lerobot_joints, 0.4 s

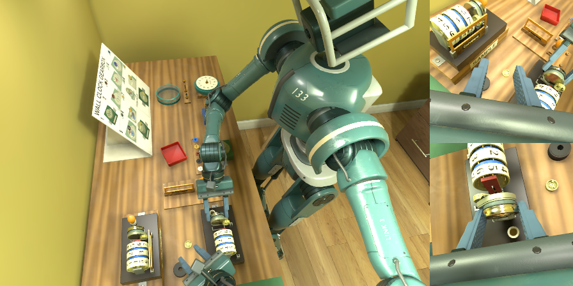R joints 44 1 -70 93 -128 67 -14, 356 198 80, 1 64 -77, 100 -1 1, 48. L joints 23 83 -36 100 -46 48 -72, 455 332 167, 40 -72 -57, -87 -49 1, 38. Torso joints 465. Base. Camera 448 543 912, -13 -60 -79, -98 18 2
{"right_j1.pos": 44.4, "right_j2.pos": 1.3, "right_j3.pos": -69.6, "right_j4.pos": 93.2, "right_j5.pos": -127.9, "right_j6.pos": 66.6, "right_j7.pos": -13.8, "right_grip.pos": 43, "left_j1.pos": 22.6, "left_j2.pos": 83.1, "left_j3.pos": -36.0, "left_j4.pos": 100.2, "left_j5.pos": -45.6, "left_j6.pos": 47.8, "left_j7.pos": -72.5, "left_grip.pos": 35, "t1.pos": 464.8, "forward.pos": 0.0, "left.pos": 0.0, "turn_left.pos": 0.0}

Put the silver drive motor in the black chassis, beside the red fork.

{"right_j1.pos": 44.1, "right_j2.pos": 0.5, "right_j3.pos": -69.8, "right_j4.pos": 90.8, "right_j5.pos": -126.6, "right_j6.pos": 65.6, "right_j7.pos": -15.7, "right_grip.pos": 38, "left_j1.pos": 22.6, "left_j2.pos": 83.1, "left_j3.pos": -36.0, "left_j4.pos": 100.3, "left_j5.pos": -45.6, "left_j6.pos": 47.8, "left_j7.pos": -72.4, "left_grip.pos": 35, "t1.pos": 464.9, "forward.pos": -0.1, "left.pos": 0.0, "turn_left.pos": 0.0}
